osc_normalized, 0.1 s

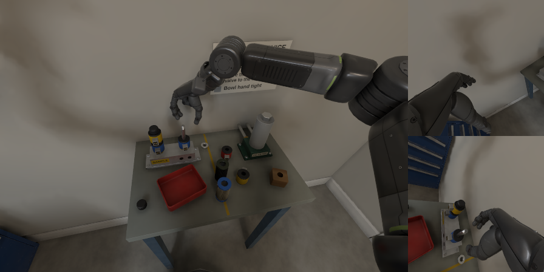R 547 -63 980, 0 0 -100, 63 77 0, 48, tips 15 15 125, 24 78 125, 7 78 125, -10 40 66, -21 39 60. L 468 369 1188, 0 0 -100, -100 0 0, 96, tips 15 12 123, 21 -106 124, 4 -106 125, -13 -107 122, -28 -104 102. Base. Head -12 38. Camera 135 -17 1306, 69 -17 -70, -21 -98 3

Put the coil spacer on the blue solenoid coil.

[0.013, -0.026, 0.009, 0.000, 0.000, 0.000, 0.01, 0.000, 0.000, 0.000, 0.000, 0.000, 0.000, 0.000, 0.000, 0.000, 0.000, 0.000, 0.000, 0.000, 0.000, 0.000, 0.000, 0.000, 0.000, 0.000, 0.000, 0.000, -1.00, 0.000, 0.000, 0.000, 0.000, 0.000, 0.000, 0.000, 0.000, 0.000, 0.000, 0.000, 0.000, 0.000, 0.000, 0.000, 0.000, 0.000, 0.000, 0.000, 0.000]
